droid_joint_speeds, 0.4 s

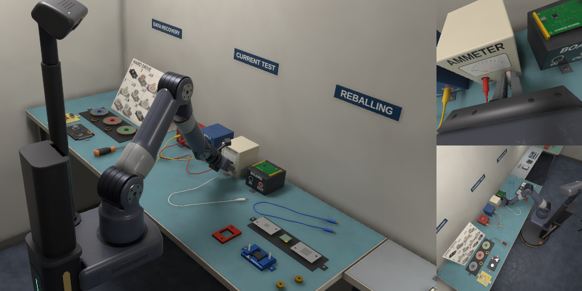R joints -16 51 94 -143 18 -26, 647 126 51, 77 3 -64, 3 -100 0, 10. Torso joints 529. Base. Camera -516 -1078 1018, 59 66 -46, 76 -64 6

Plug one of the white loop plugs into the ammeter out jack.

[-0.01, -0.06, 0.06, 0.04, -0.01, -0.03, 0.69, 0.000, 0.000, 0.000, 0.000]
